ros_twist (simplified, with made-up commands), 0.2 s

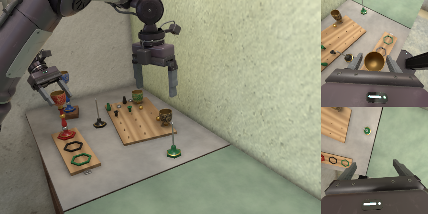R 527 -263 1111, 0 0 -100, 0 -100 0, 110. L 482 177 995, 8 -66 -74, -99 -12 0, 71. Base. Camera -41 -788 1406, 68 61 -42, 65 -76 -6

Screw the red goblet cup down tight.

right_twist: {linear: {x: 0.002, y: 0.000, z: -0.001}, angular: {x: 0.00, y: 0.00, z: 0.00}}
right_gripper: {position: 0.110}
left_twist: {linear: {x: 0.014, y: 0.002, z: -0.006}, angular: {x: 0.15, y: 0.05, z: 1.02}}
left_gripper: {position: 0.072}
cmd_vel: {linear: {x: 0.000, y: 0.000}, angular: {z: 0.00}}
